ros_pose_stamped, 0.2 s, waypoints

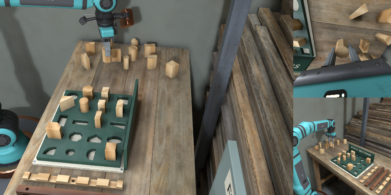R 525 163 125, 0 1 -100, -30 95 1, 38. Camera 695 -862 791, 0 75 -67, 100 3 4
pose: {position: {x: 0.5250, y: 0.1628, z: 0.1254}, orientation: {x: 0.152, y: -0.988, z: -0.004, w: 0.001}}
gripper: {position: 0.0377}

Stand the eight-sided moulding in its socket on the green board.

pose: {position: {x: 0.5144, y: 0.0939, z: 0.1314}, orientation: {x: 0.191, y: -0.982, z: -0.001, w: -0.001}}
gripper: {position: 0.0278}
